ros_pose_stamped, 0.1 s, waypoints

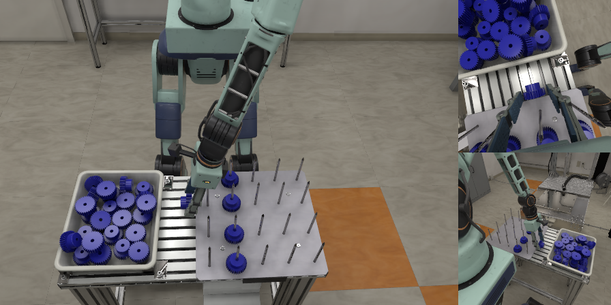R 419 -45 39, 0 -27 -96, -100 -1 1, 61. Base. Camera 958 -6 871, -64 6 -76, 5 100 4
pose: {position: {x: 0.4195, y: -0.0454, z: 0.0393}, orientation: {x: 0.706, y: -0.695, z: 0.095, w: 0.099}}
gripper: {position: 0.0607}
base: {forward: 0.0000, left: 0.0000, turn_left: 0.000}

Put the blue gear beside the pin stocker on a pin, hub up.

pose: {position: {x: 0.4201, y: -0.0629, z: 0.0403}, orientation: {x: 0.710, y: -0.698, z: -0.070, w: -0.066}}
base: {forward: 0.0002, left: -0.0001, turn_left: -0.001}
